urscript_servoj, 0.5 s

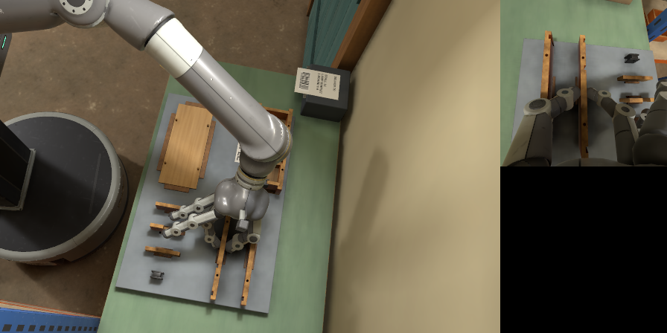R joints -8 71 -50 58 -11 78 146, 694 -328 56, -23 -54 -81, -97 19 15, 8, tips 0 -18 176, 30 124 158, 0 14 177, -30 121 160. Torso joints 726. Base. Camera 672 -510 969, 8 37 -93, 100 2 9
servoj([-0.1351, 1.2420, -0.8697, 1.0149, -0.1843, 1.3605, 2.5450])
rq_move(242)
set_thumb([0.000, -0.018, 0.176])
set_index([0.030, 0.124, 0.158])
set_middle([0.000, 0.014, 0.177])
set_ring([-0.030, 0.121, 0.160])
set_torso([0.726])
set_base([0.000, 0.000, 0.0000])

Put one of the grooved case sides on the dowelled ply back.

servoj([-0.1806, 1.1651, -0.8982, 1.0577, -0.2178, 1.4140, 2.5052])
rq_move(255)
set_thumb([0.000, -0.008, 0.172])
set_index([0.030, 0.109, 0.169])
set_middle([0.000, 0.001, 0.172])
set_ring([-0.030, 0.107, 0.171])
set_base([0.000, 0.000, -0.0001])
